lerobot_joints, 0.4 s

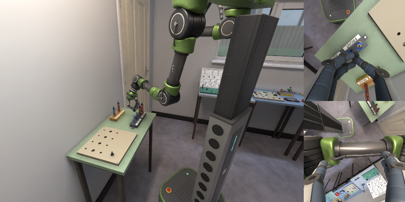R joints 3 81 130 2 110 -1, 250 -232 1642, 0 0 -100, 100 0 0, 126, tips 0 -75 146, 12 74 147, -12 74 147. L joints -3 6 91 -34 -91 -102, 515 243 980, -3 -9 -100, 22 97 -10, 0, tips 0 10 145, 12 -8 147, -12 -3 145. Torso joints 833. Base. Camera -365 775 1537, 70 -57 -43, -63 -78 2
{"right_j1.pos": 2.6, "right_j2.pos": 80.7, "right_j3.pos": 129.7, "right_j4.pos": 1.8, "right_j5.pos": 109.7, "right_j6.pos": -1.4, "right_grip.pos": 100, "right_thumb_x.pos": 0.0, "right_thumb_y.pos": -74.8, "right_thumb_z.pos": 145.6, "right_index_x.pos": 11.5, "right_index_y.pos": 73.6, "right_index_z.pos": 146.7, "right_middle_x.pos": -11.5, "right_middle_y.pos": 73.6, "right_middle_z.pos": 146.7, "left_j1.pos": -3.4, "left_j2.pos": 6.3, "left_j3.pos": 90.8, "left_j4.pos": -33.9, "left_j5.pos": -90.5, "left_j6.pos": -102.0, "left_grip.pos": 0, "left_thumb_x.pos": 0.0, "left_thumb_y.pos": 9.8, "left_thumb_z.pos": 145.1, "left_index_x.pos": 11.5, "left_index_y.pos": -8.4, "left_index_z.pos": 146.6, "left_middle_x.pos": -11.5, "left_middle_y.pos": -2.9, "left_middle_z.pos": 145.1, "t1.pos": 832.7, "forward.pos": 0.0, "left.pos": 0.0, "turn_left.pos": 0.0}

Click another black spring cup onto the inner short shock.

{"right_j1.pos": 2.6, "right_j2.pos": 80.7, "right_j3.pos": 129.8, "right_j4.pos": 1.8, "right_j5.pos": 109.6, "right_j6.pos": -1.4, "right_grip.pos": 100, "right_thumb_x.pos": 0.0, "right_thumb_y.pos": -74.8, "right_thumb_z.pos": 145.6, "right_index_x.pos": 11.5, "right_index_y.pos": 73.6, "right_index_z.pos": 146.8, "right_middle_x.pos": -11.5, "right_middle_y.pos": 73.6, "right_middle_z.pos": 146.8, "left_j1.pos": -7.5, "left_j2.pos": 11.2, "left_j3.pos": 84.0, "left_j4.pos": -34.2, "left_j5.pos": -92.3, "left_j6.pos": -95.9, "left_grip.pos": 0, "left_thumb_x.pos": 0.0, "left_thumb_y.pos": 5.9, "left_thumb_z.pos": 143.7, "left_index_x.pos": 11.5, "left_index_y.pos": -2.9, "left_index_z.pos": 144.9, "left_middle_x.pos": -11.5, "left_middle_y.pos": -2.5, "left_middle_z.pos": 145.0, "t1.pos": 832.7, "forward.pos": 0.0, "left.pos": -0.1, "turn_left.pos": 0.0}
